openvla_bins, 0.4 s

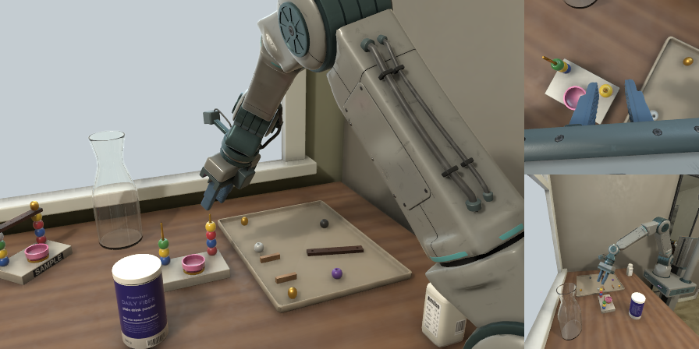R -95 50 981, -39 70 60, 60 -31 74, 31. Base. Camera 541, -2 -93 -36

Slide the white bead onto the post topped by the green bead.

171 149 154 126 129 129 72 128 128 128
